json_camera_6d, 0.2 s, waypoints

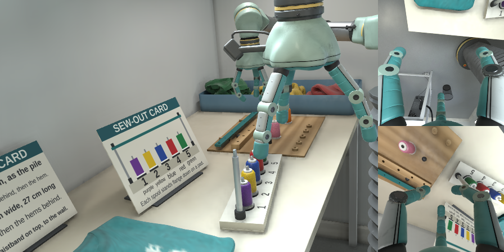R 204 -96 1280, 12 95 28, -38 30 -87, 49, tips 0 -33 147, 28 16 146, -28 17 146. L 155 7 551, 11 95 29, -12 -28 95, 142, tips 0 82 147, 71 -41 147, -71 -41 147. Camera 506, -11 -95 -29
{"right": {"position": [0.204, -0.096, 1.280], "rotation": [0.917, 0.005, -0.399, -0.382, 0.305, -0.873], "gripper": 0.049, "thumb": [0.000, -0.033, 0.147], "index": [0.028, 0.016, 0.146], "middle": [-0.028, 0.017, 0.146]}, "left": {"position": [0.155, 0.007, 0.551], "rotation": [-0.986, 0.145, -0.087, -0.125, -0.278, 0.953], "gripper": 0.142, "thumb": [0.000, 0.082, 0.147], "index": [0.071, -0.041, 0.147], "middle": [-0.071, -0.041, 0.147]}}

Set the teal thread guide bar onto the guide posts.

{"right": {"position": [0.201, -0.092, 1.317], "rotation": [0.978, -0.050, -0.205, -0.180, 0.305, -0.935], "gripper": 0.049, "thumb": [0.000, -0.033, 0.146], "index": [0.029, 0.016, 0.146], "middle": [-0.028, 0.017, 0.146]}, "left": {"position": [0.155, 0.007, 0.550], "rotation": [-0.984, 0.149, -0.099, -0.138, -0.276, 0.951], "gripper": 0.142, "thumb": [0.000, 0.082, 0.147], "index": [0.071, -0.041, 0.147], "middle": [-0.071, -0.041, 0.147]}}
